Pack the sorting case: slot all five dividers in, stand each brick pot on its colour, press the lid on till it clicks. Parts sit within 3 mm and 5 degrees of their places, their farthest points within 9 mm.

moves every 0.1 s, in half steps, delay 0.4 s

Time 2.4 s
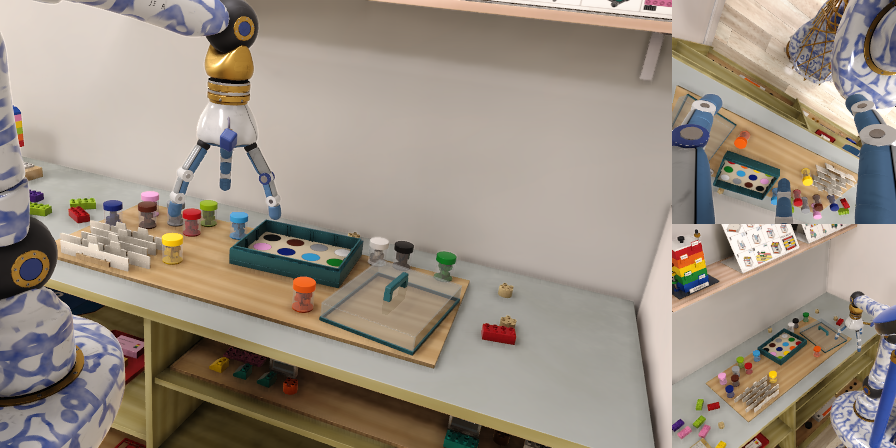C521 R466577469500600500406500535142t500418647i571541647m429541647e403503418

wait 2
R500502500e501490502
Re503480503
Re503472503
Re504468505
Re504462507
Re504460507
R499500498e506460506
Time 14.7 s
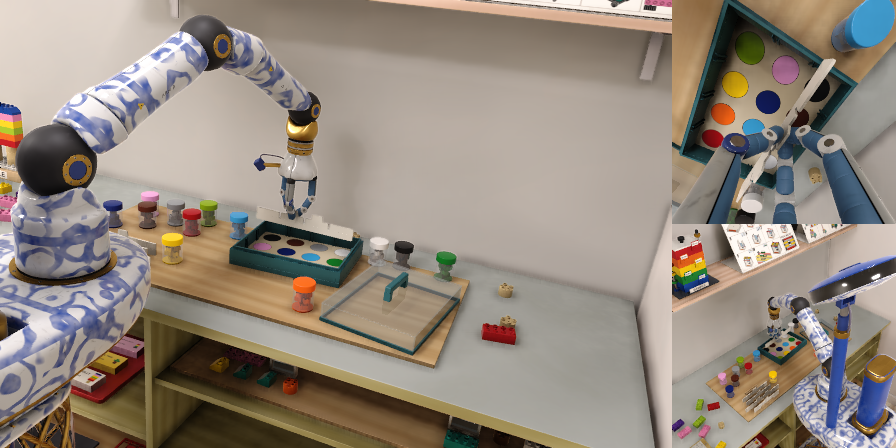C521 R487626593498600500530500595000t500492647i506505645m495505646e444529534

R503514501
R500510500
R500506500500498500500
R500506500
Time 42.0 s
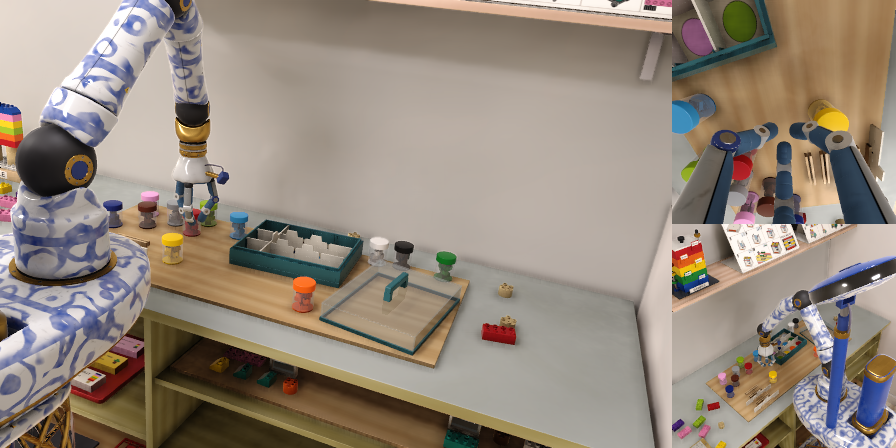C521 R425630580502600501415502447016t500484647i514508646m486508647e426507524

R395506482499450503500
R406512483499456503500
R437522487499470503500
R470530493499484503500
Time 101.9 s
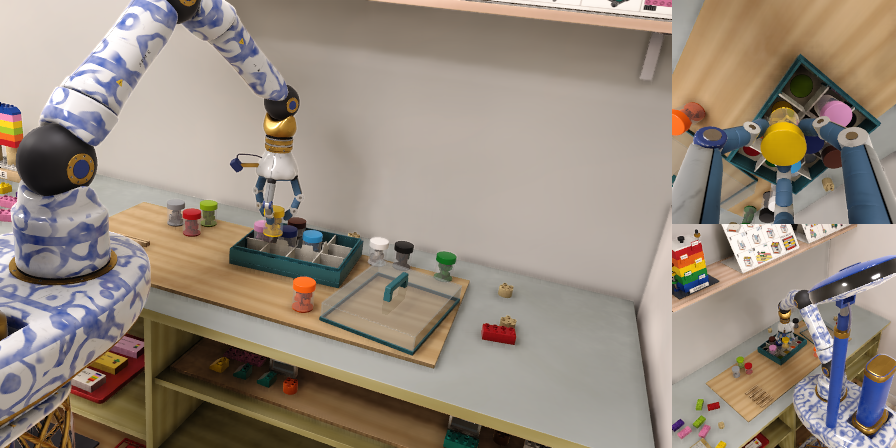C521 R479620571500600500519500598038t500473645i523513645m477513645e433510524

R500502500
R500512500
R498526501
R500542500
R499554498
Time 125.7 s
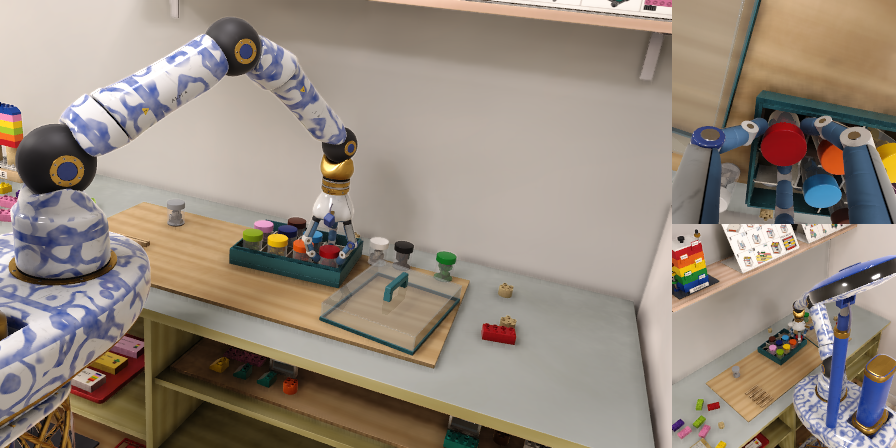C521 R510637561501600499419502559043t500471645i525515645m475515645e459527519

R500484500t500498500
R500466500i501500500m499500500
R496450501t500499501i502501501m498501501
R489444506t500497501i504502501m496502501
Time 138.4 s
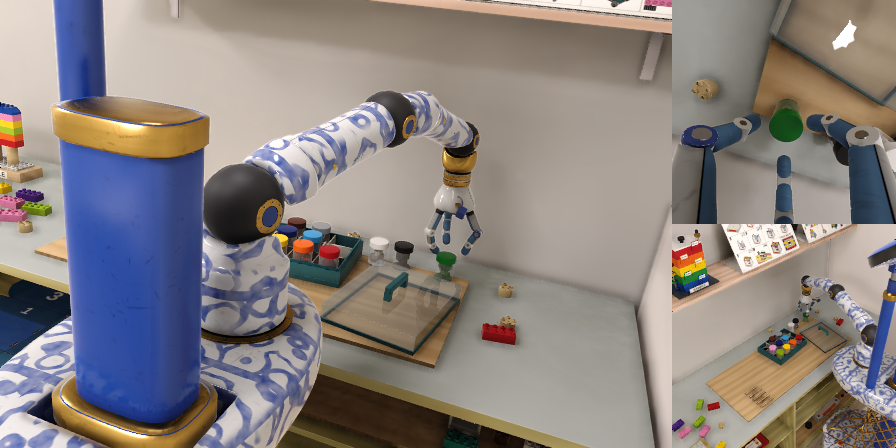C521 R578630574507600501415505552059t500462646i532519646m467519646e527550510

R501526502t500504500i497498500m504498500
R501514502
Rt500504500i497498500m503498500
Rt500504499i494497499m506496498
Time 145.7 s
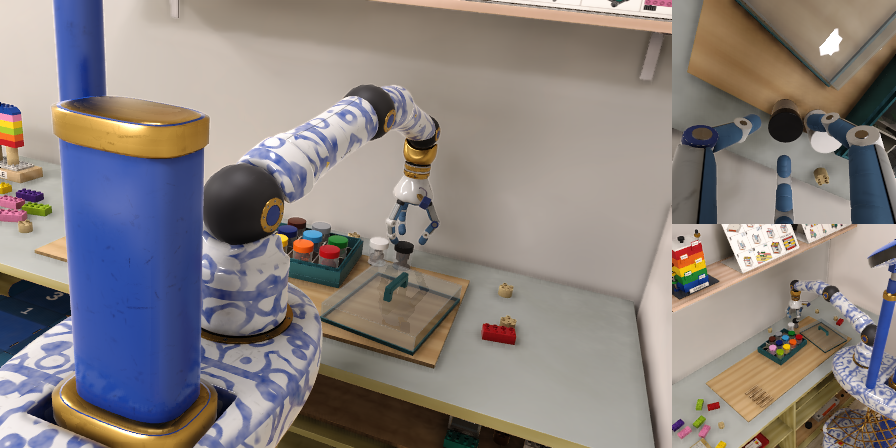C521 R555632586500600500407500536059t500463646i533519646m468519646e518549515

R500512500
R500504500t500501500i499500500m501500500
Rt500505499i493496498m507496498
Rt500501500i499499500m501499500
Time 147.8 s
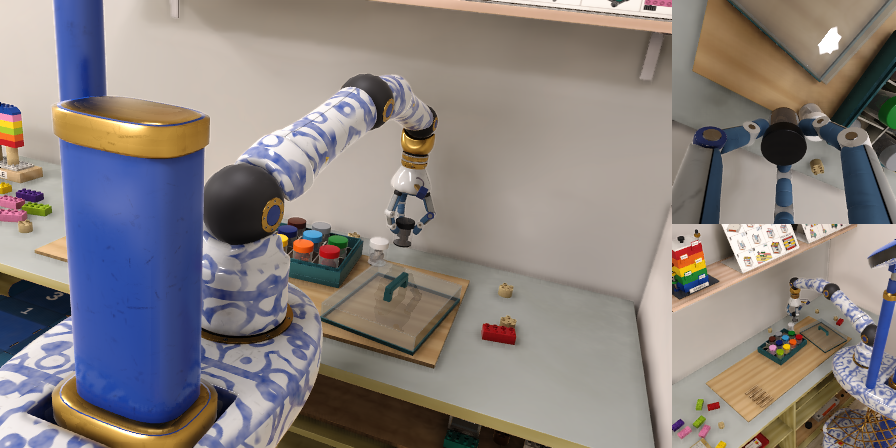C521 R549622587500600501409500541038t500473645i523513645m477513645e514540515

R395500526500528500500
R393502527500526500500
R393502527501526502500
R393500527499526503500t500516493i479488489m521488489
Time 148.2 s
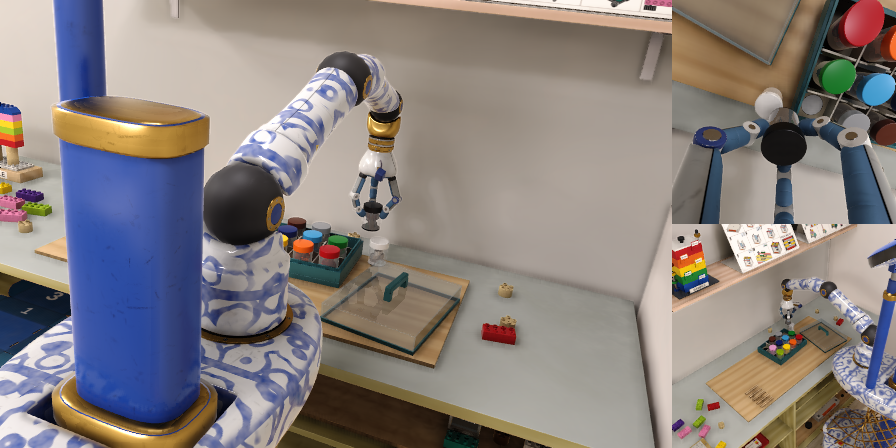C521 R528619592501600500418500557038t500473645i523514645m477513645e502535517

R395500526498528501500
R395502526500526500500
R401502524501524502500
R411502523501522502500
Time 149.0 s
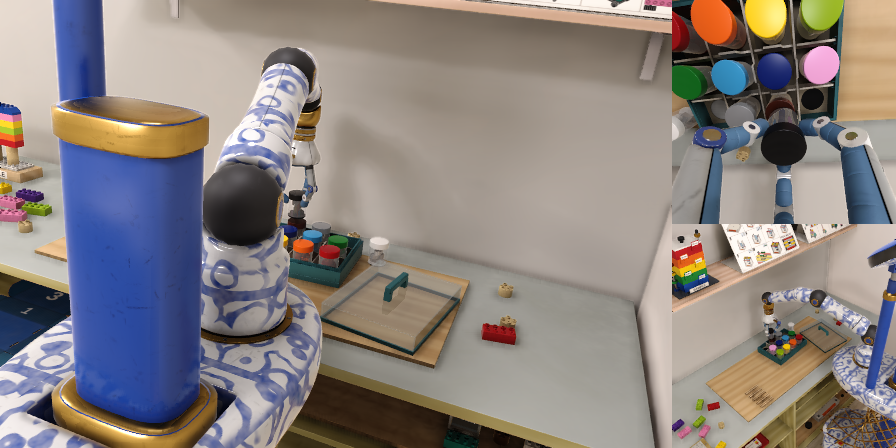C521 R483620603500600500445500583038t500473645i523514645m477513645e480540525

hold
R500498500503500501500
hold
R502500499500500500500
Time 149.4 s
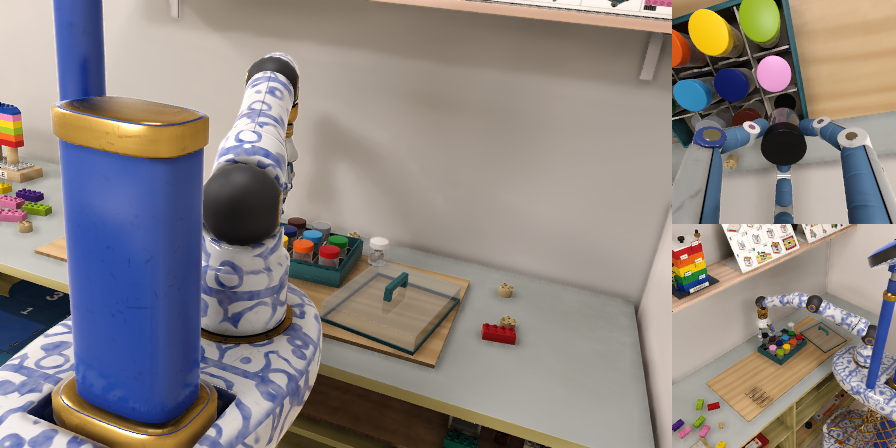C521 R475620605500600499452501588038t500473645i523514645m477513645e476543526

hold
hold
R499518498
R499540496
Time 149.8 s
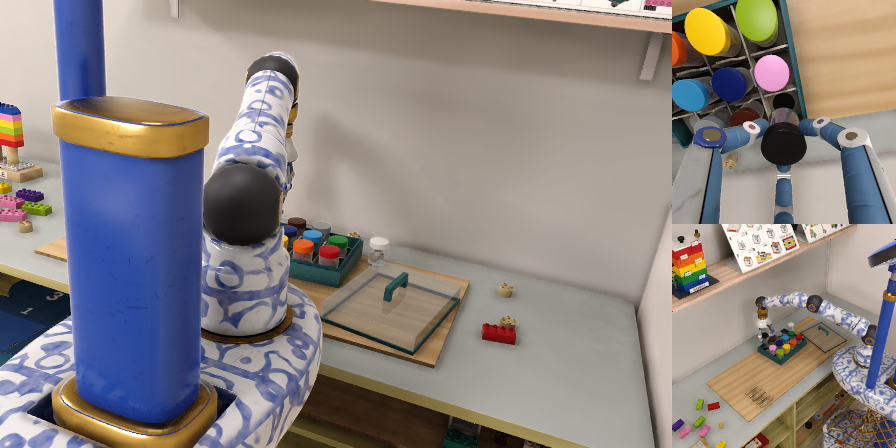C521 R475620606500600501452499588038t500473645i523514645m477513645e476542525

R496560495
R496564495
R497554497502500499500
R499538498t500512495i484490492m517491492
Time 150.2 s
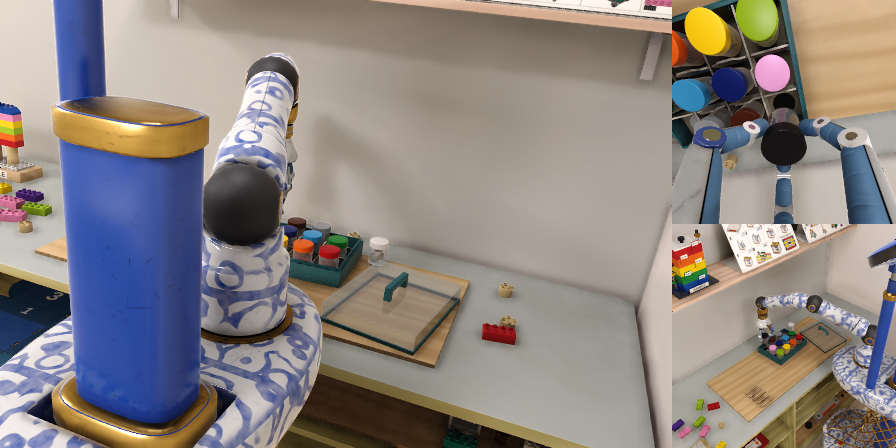C521 R475623605500600500452500588038t500473645i523514645m477513645e476544526

R499520498t500504499i494497498m506497498
R500508500t500499500i500501500m499500500
R500502500t500499500i501501500m499501500
Rt500499500i501501500m499501500
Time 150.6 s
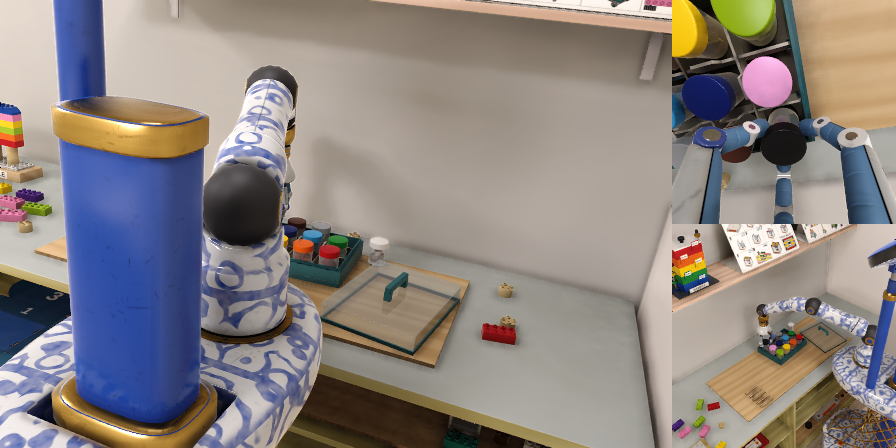C521 R474635605500600500452500587038t500473645i523514645m477513645e476547527

Rt500498500i502501500m499501500
Rt500495500i505502500m495503500
Rt500494500i505503500m494503500
Rt500496501i505503501m495503501
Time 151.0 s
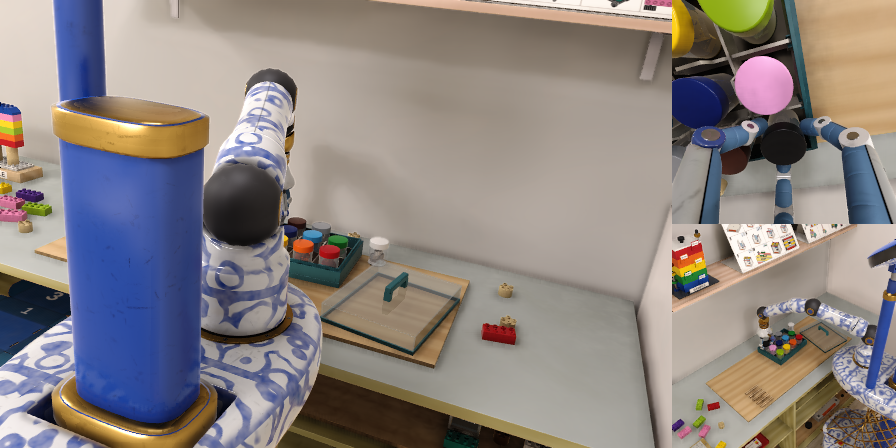C521 R474637605500600501452500587042t500470646i525515646m475514646e476548527

R500496500i504502501
R500482500
R500466500
R504450499
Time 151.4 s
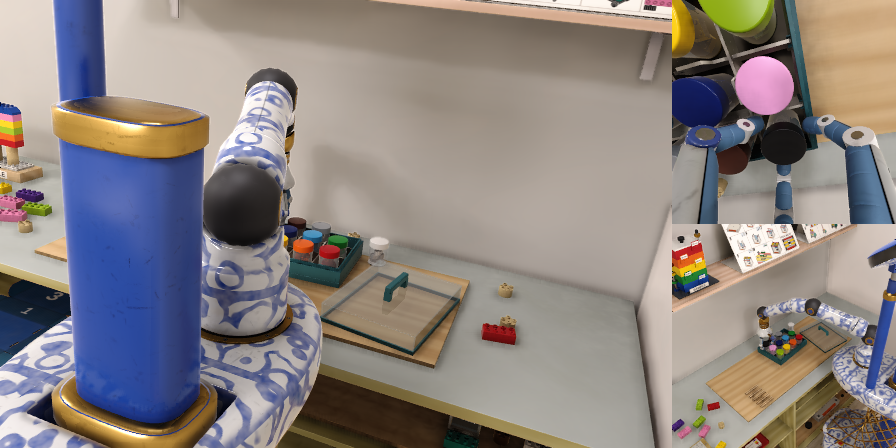C521 R474637605500600501452500588053t500465646i529517646m470517646e476548527

R511444496500498500500t500498500i501501500m498501500
R541458489500490500500
R573476480500480500500
R597490474498474501500i501500500
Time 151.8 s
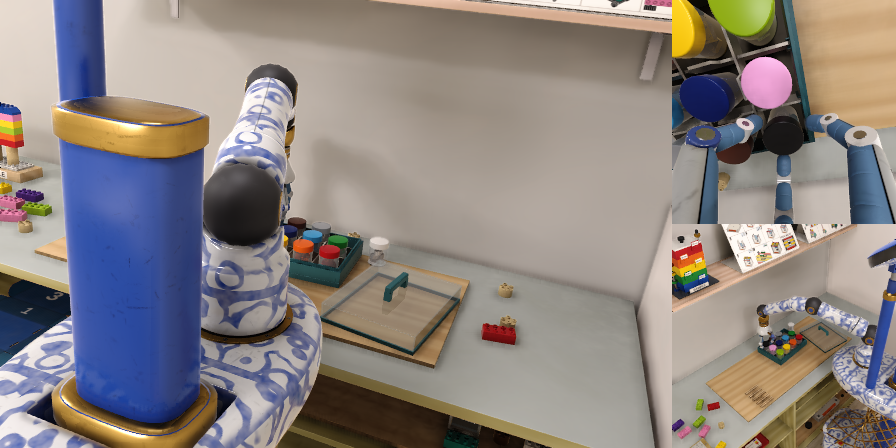C521 R474630605500600501452499588055t500465647i531518646m469518647e476544526

R604496472498472501500
R604498472500472500500e552482485
R604498472500472500500e549486484
R604498472500472500500
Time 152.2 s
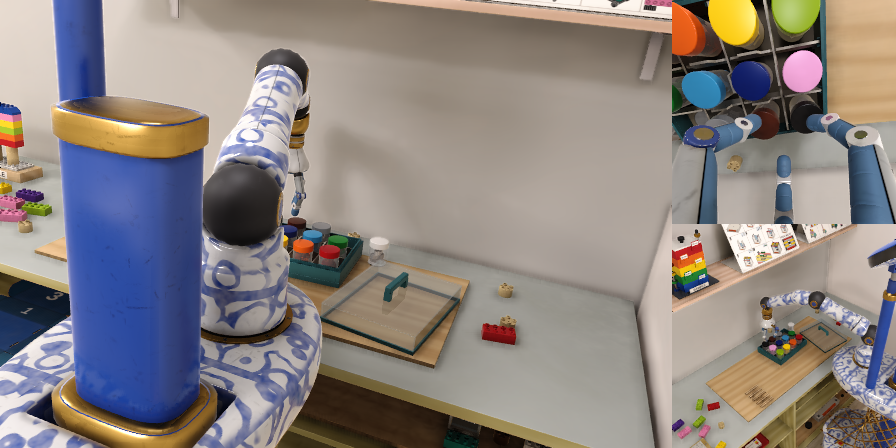C521 R488624601500600501441499581059t500463647i532519646m467519647e483537523

R606500471500472500500
R604500472500472500500
R603502472499472498500
R597510474499474498500
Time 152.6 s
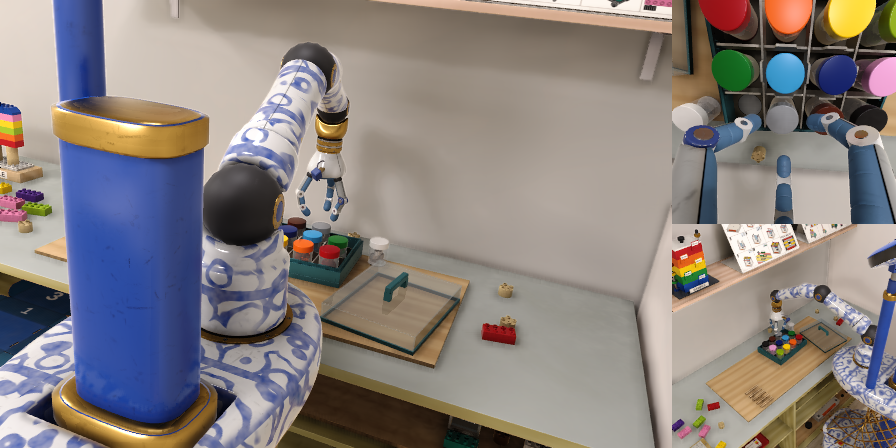C521 R510624595500600501426499567059t500463647i532519646m467519647e495534520

R585518478500476500500
R558526485500484500500
R527530493
R508520499499498498500
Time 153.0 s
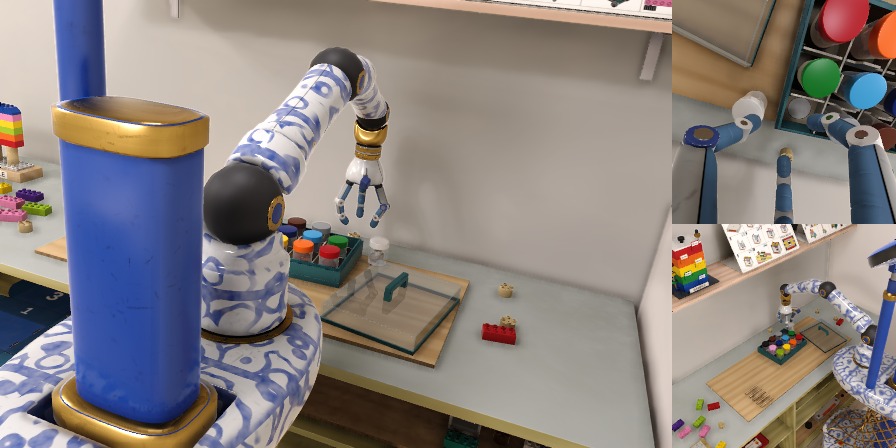C521 R531625589500600500414500551059t500463647i532518646m467519647e506536516

R502508499
hold
hold
hold
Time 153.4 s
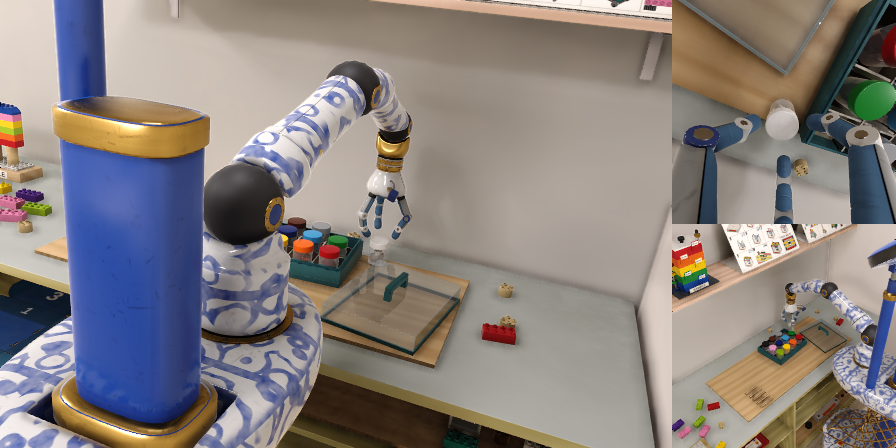C521 R539630587500600500410500544059t500463647i532518646m467519647e511541516

R500518500
R501534502
R501542502
R501540502t500503500i498499500m503499500
R501526502t500505500i496498500m505498500
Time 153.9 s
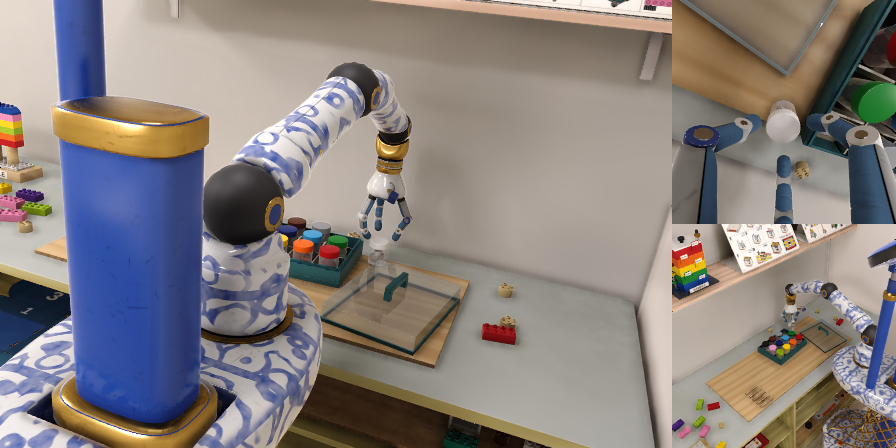C521 R539631587500600500410500544059t500463647i532518646m467519647e511541517

R500514500t500505500
Rt500503499m503498499
Rt500509497i489494496m511493496
Rt500501500i499499500m501499500
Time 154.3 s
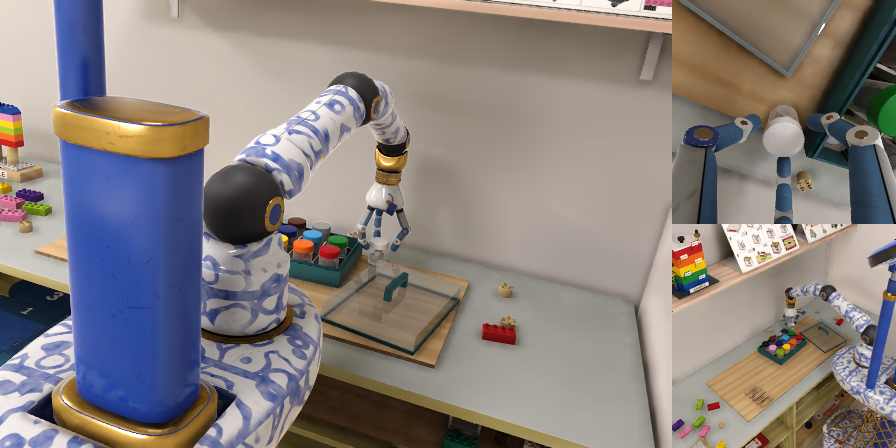C521 R539639588500600500410500544057t500464647i532518646m468518647e512546518

Rt500503501i497498501m502498501
Rt500501500i498499500m502499500
Rt500512496i485491494m515491494
Rt500520491i475486487m525486487
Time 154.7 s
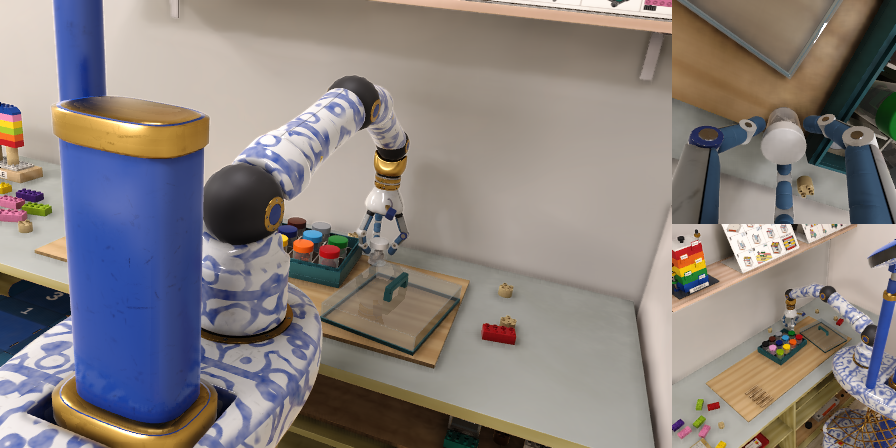C521 R539640588500600500410500544042t500471645i525515645m475514645e512546518

R500490500t500521491i474485486m525486486
R500474500i475486487m524487487
R500450500t500518493i476486488m523487488
R498428501i477487489
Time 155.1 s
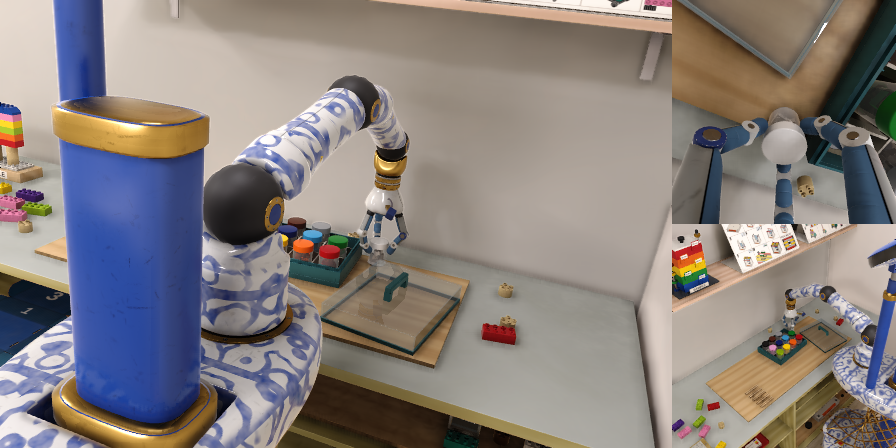C521 R539640588500600500410500544039t500472646i524514645m476513645e512546518

R482418504500502500500t500517493m522488489
R456424506500506500500i478487489
R431446508500508500500i479487489
R418476512500510500500t500516494m521489490
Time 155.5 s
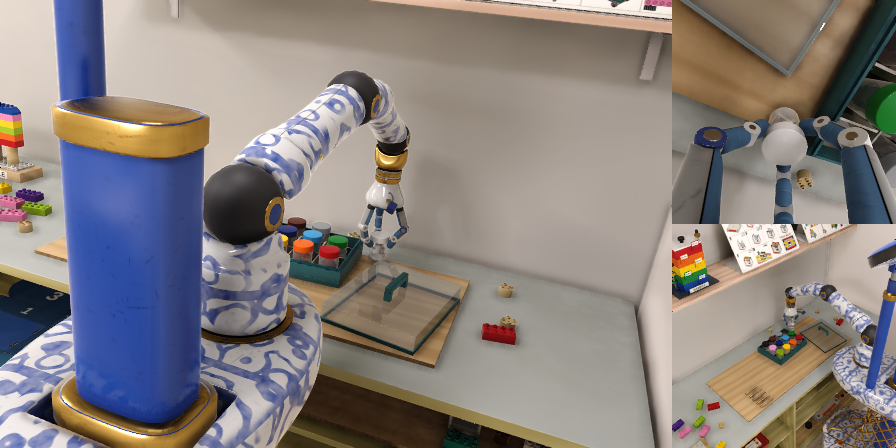C521 R539633588500600500410500544038t500473645i523514645m477513645e511541517

R424496512498508501500
R444502508498506501500i479488490
R467502502
R485500501501502502500t500516494i480488491m520489491
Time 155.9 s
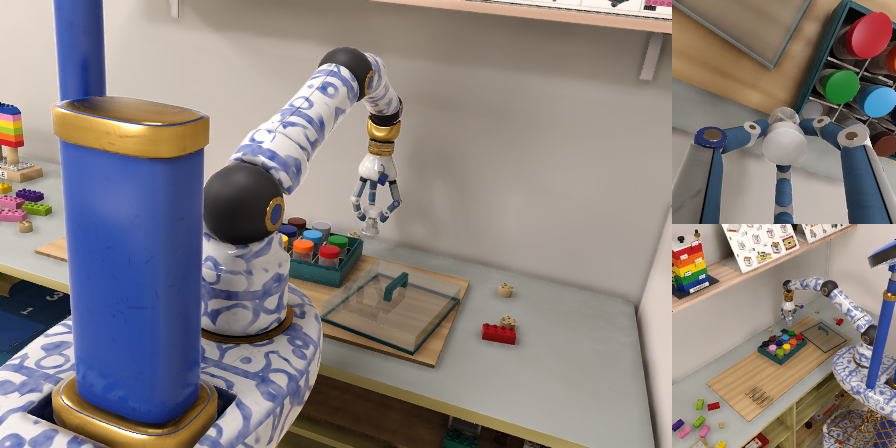C521 R529619589501600501412500548038t500473645i524513645m477513645e504532515

Rt500515494
Ri481489491m519490491
Rt500514494
R502506499t500514495i482489492m518491492
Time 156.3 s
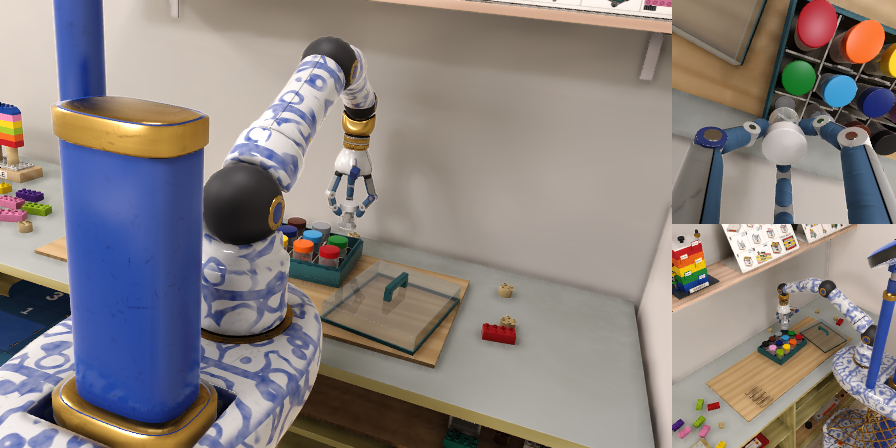C521 R519620591500600500414500551038t500473646i524513646m477513645e500531516

R502518499
R502536499t500513495i482490492m517491492
R501550502499500498500
R501556502
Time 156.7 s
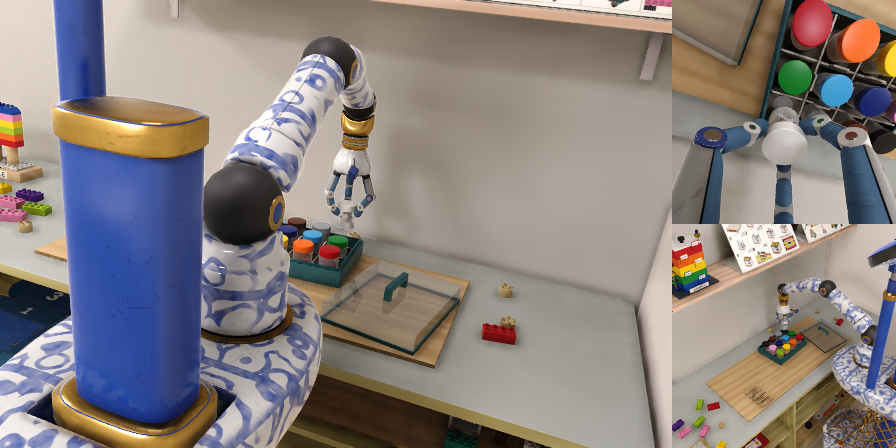C521 R518620591500600500414500552038t500473646i524513646m477513645e500531516

R501552502
R500542500500500500500
R500530500
R500518500t500506498i491495497m508495497
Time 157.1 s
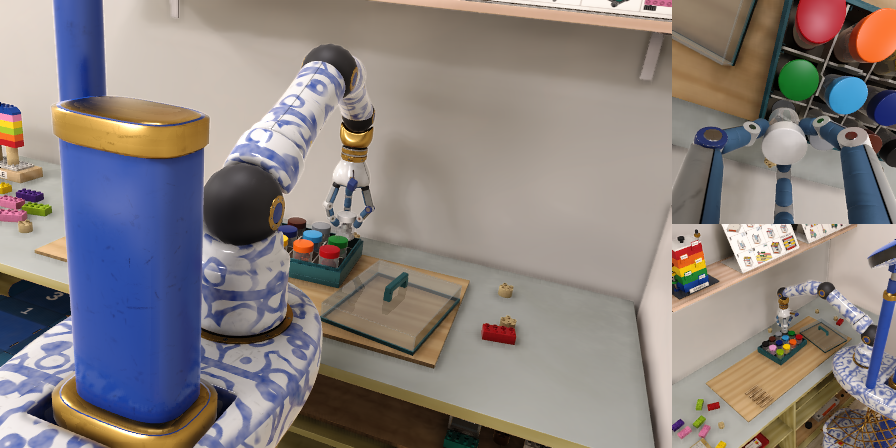C521 R519630591500600499414501552038t500473646i524513646m477513645e501536519

Rt500499500i499500500m501500500
R499502498i501500500m499501500
R500502500t500499500i501501500m499501500
Rt500498500i502501500m499501500
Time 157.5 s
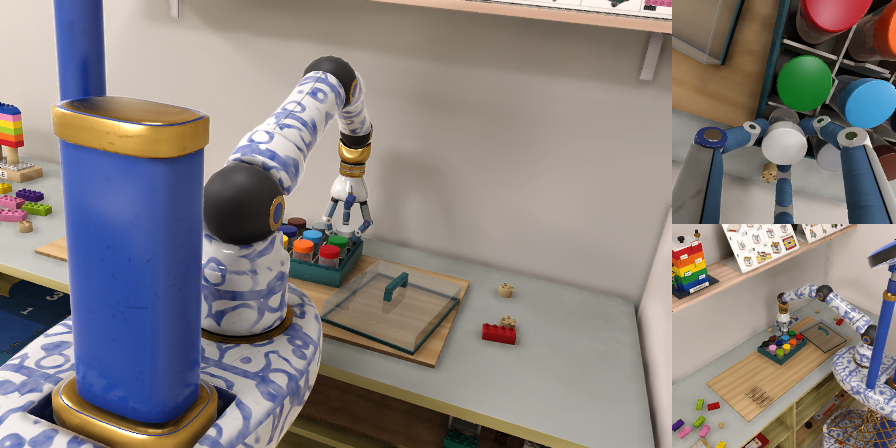C521 R519637591500600499414501552038t500473646i524513646m477513645e501540520

Rt500497500i502501500m498501500
Rt500493500i505503500m495503500
Rt500492500m494504500
Rt500492501m493504501
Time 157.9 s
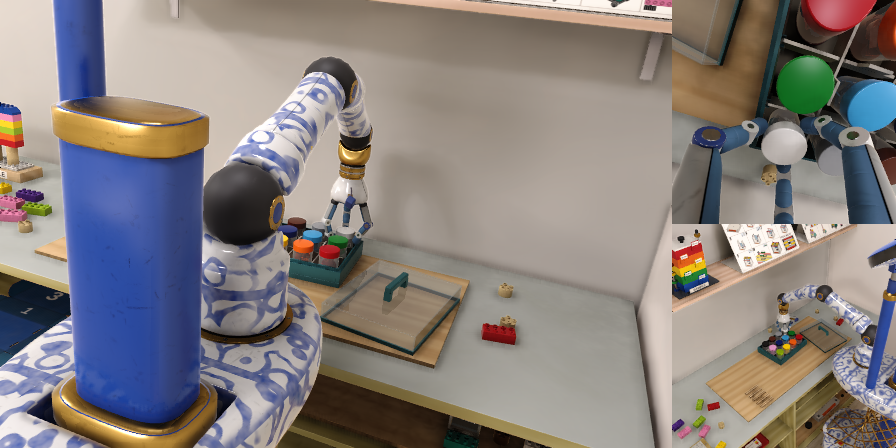C521 R519637591501600499414501552043t500471646i526515646m475514646e501540520

R500496500t500496501m493504501
R500478500t500500501m492505502
R501460497t500502500m496502501
R504446492m501500500
R508444479t500503500i497499500m503498500
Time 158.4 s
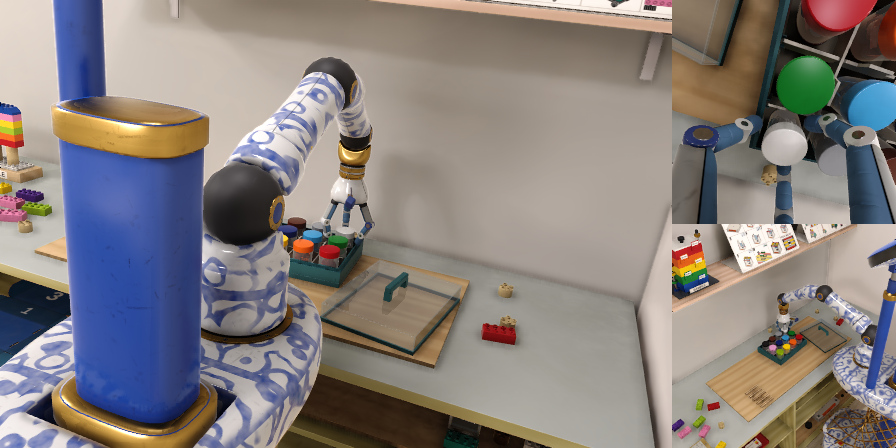C521 R519637591501600499414501552054t500462646i531517646m472516645e501539520

R522462444t500505500i496498500m504497500
R536482412t500505500m504498500
R543494395t500505500i496498500m504498500
R543498393m505498500
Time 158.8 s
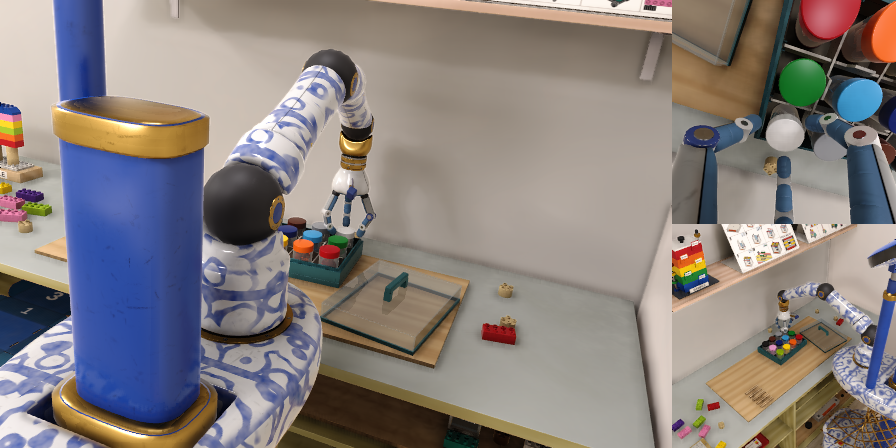C521 R519628590501600500414501552057t500463647i531517646m467519647e501533517

R542498391498498501500t500501500i499499500m502499500
R542498391t500507498i492495497m508495497
R543498393t500501500i499500500m502499500
R543500395500500500500t500504499i495497499m506497499
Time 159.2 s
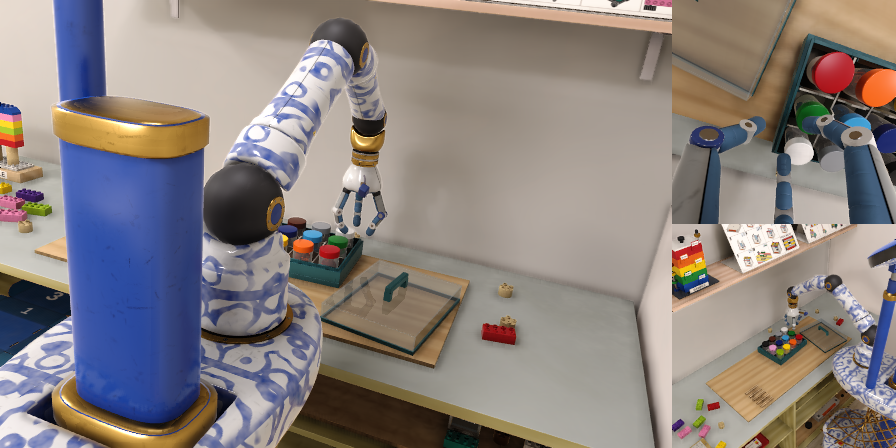C521 R527625572501600500414500552047t500469647i526515646m471517647e505518505

R540502398t500497501i503502502m498501502e511468450
R537504408m498501501e509476457
R527512434498498501500e512490473
R518516460e513500487
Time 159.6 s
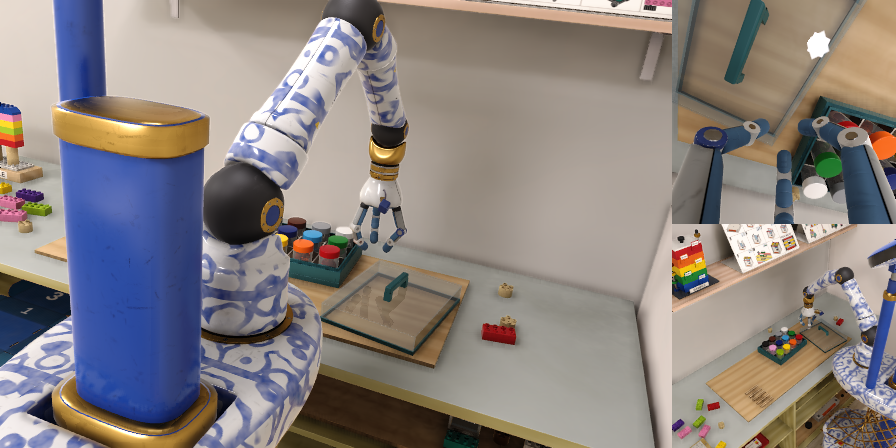C521 R536625550500600500414500551037t500473646i522513645m477514646e509509492

R508512480
hold
hold
hold
